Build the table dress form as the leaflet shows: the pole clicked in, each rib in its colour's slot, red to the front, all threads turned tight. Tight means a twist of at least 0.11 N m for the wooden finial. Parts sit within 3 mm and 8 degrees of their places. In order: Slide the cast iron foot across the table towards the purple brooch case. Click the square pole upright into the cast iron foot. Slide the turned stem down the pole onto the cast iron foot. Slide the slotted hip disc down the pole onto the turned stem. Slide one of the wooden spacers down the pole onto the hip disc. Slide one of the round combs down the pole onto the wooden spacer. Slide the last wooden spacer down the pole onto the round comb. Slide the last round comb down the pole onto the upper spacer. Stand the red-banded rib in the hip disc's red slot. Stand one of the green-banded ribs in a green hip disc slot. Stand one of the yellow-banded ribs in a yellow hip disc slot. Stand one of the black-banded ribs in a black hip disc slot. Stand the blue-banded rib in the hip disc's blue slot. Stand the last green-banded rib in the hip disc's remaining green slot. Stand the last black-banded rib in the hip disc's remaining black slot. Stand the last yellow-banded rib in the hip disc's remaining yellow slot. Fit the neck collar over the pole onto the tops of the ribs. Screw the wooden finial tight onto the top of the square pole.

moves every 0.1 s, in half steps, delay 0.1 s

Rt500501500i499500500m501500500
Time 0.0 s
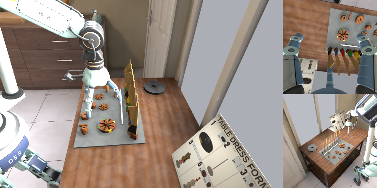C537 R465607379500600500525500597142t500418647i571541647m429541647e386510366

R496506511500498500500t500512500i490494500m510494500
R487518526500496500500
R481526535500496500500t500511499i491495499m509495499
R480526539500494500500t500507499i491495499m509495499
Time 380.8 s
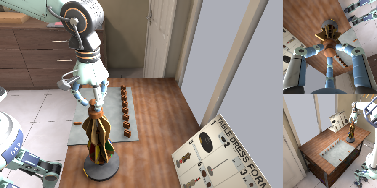C537 R468587352500600500433500574037t500474647i523513647m477513647e383512367

R500500500500440500500t500505500m505497500
R500500500500530500500m502500499
R498500500500588500500t500503498i496497498m506497497
R498500500500606500500t500507497i492495496m509494495
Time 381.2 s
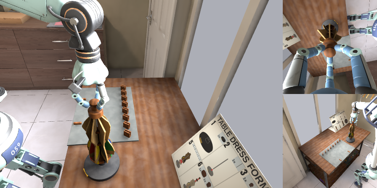C537 R468587353500600500437500578029t500477647i519511647m480512647e383512367

R500500498500608500500i491495496m510493496
R500498498500606502500t500508497i491495496m510492495
R500498500500608502500i490495496
R500498500500608500500m510491495
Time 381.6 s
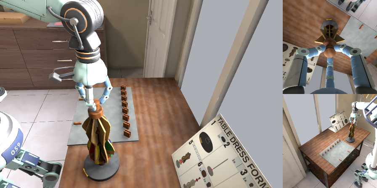C537 R468587353499600500504500600027t500479646i519511646m481512647e383512367

R500498498500608500500
R500498498500608500500
R500498498500608500500
R498498498500608500500
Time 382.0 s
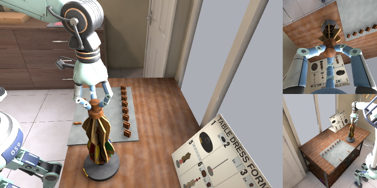C537 R468587353500600500582500558027t500479646i519510646m482512646e383512367

R498498498500610500500
R500498498500608502500i489496495m508490495
R498498498500608502500
R498498498500608500500
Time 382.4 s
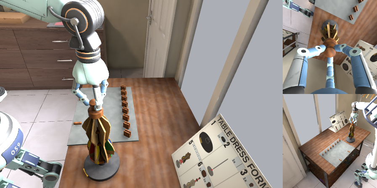C537 R468587353499600500597501478027t500478646i518511646m481511646e384512367

R498498498500606500500
R498498498500606500500
R498498498500610500500
R498498500500608500500
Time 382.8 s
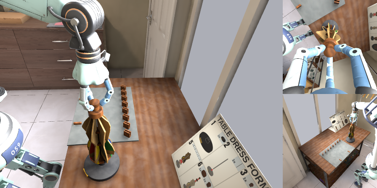C537 R468587353500600500550501413027t500478646i518510646m481510646e383512367

R498498500500606500500
R498498500500606500500
R498498500500610500500
R498498500500608502500
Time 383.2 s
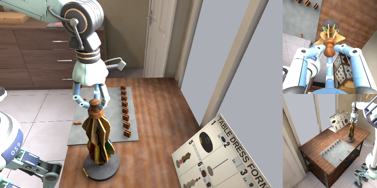C537 R468587353500600500481500402027t500478646i518510646m481510646e383512367

R498498500500608502500
R498498500500610500500
R498498500500608500500
R500498500500608500500t500509496i491496496
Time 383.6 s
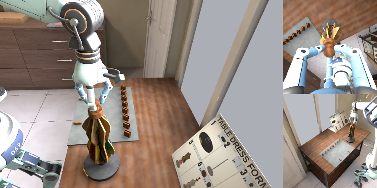C537 R468587352500600501410500457027t500478646i518510646m481510646e383512367

R500498500498582500500
R500498500500538500500
R500498500500510500500
Rt500507497i494496497m508492496
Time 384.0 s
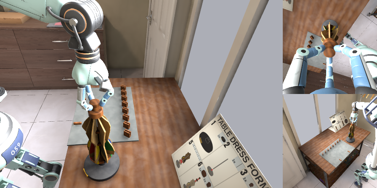C537 R468587352500600500400500493027t500478646i517511646m480510646e383512367

Rt500506498i496497498m506493497
Rt500503499i498498499m503497499
Rt500501500i499500500m501500500
R500498500t500498500i502501500m498501500
Rt500496500i503502500m497502500
hold
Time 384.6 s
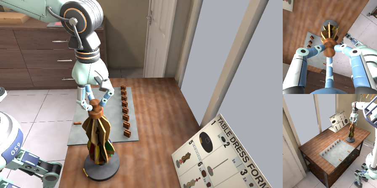C537 R468587352500600500400500493031t500476647i519512646m479511647e383512367

Rt500499500
Rt500500499i502501500
Rt500499500m500501500
R500500500500476500500t500499500i502501500
R500500500500436500500
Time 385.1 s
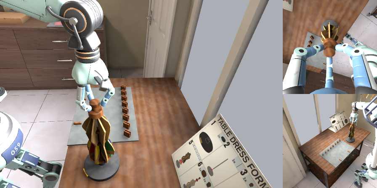C537 R468587352500600500401500485037t500473646i522513646m477513647e383512367

R500500500500408500500
R500500500500396500500
R500500500500396500500
R500500500500396500500
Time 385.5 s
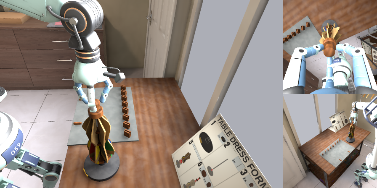C537 R468587352500600500437500423037t500473646i523514646m477513647e383512367

R500500500500396500500
R500500500500398500500
R500500500500396500500
R500500500500398500500
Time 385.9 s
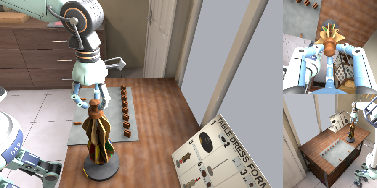C537 R468587352500600500510500401037t500473646i523514646m477513647e383512367

R500500500500396500500
R500500500502398500500
R500500500502396500500
R500500500500396500500
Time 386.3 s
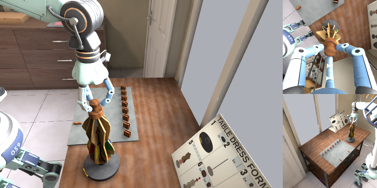C537 R468587352500600501578501437037t500473646i523514646m477513647e383512367

R500500500500396500500
R500500500500398500500
R500502500500396500500
R500500500500396500500
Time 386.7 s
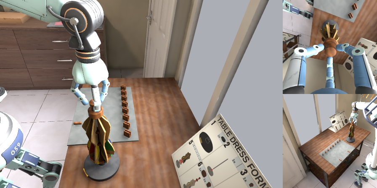C537 R468587352499600500600501501037t500473646i523514646m477513647e383512367

R500500500500396500500
R500500500500396498500
R500500500500398500500t500505500i497498500m506497499
R500500500500396500500
